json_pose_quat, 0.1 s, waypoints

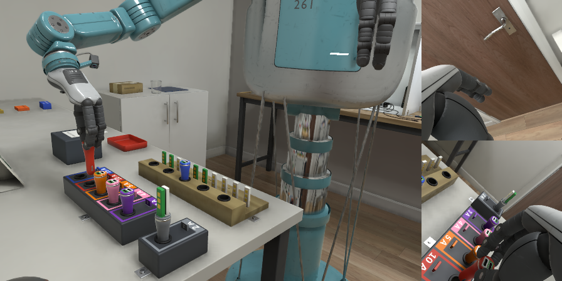R 494 -367 132, 0 3 -100, 41 91 3, 12, tips 14 31 124, 26 57 125, 5 60 125. L 464 92 310, 0 0 -100, -100 0 0, 96, tips 15 12 123, 21 -106 124, 4 -106 125. Base. Camera 947 70 313, -89 -36 -28, -39 92 4
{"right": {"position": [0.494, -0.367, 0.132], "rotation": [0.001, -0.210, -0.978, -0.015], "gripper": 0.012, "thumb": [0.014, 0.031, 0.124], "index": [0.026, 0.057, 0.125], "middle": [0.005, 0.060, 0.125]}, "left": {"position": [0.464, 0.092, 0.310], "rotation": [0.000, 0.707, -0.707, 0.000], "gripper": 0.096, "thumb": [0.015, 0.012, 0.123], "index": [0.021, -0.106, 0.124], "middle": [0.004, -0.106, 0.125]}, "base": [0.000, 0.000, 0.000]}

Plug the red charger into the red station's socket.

{"right": {"position": [0.495, -0.370, 0.120], "rotation": [0.001, -0.210, -0.978, -0.012], "gripper": 0.000, "thumb": [0.017, 0.053, 0.116], "index": [0.022, 0.045, 0.120], "middle": [0.006, 0.049, 0.120]}}
